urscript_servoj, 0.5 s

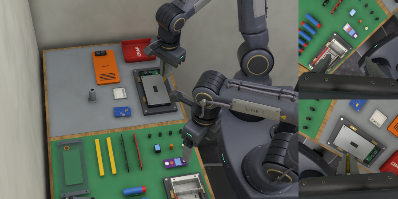R joints 7 12 32 110 -26 71 -11, 370 -149 108, 0 0 -100, 72 -69 0, 7. L joints -30 -4 -6 114 -19 79 -14, 310 180 156, 0 0 -100, -68 -73 0, 88. Torso joints 397. Base. Camera 512 827 1069, -7 -67 -74, -100 5 4
servoj([0.1235, 0.2090, 0.5599, 1.9178, -0.4524, 1.2334, -0.1839]) # right
rq_move(238) # right
servoj([-0.5195, -0.0661, -0.1073, 1.9852, -0.3349, 1.3771, -0.2476]) # left
rq_move(51) # left
set_torso([0.397])
set_base([0.000, 0.000, 0.0000])

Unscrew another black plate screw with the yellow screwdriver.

servoj([0.0468, 0.1780, 0.3922, 1.9186, -0.4232, 1.2126, 0.8459]) # right
rq_move(245) # right
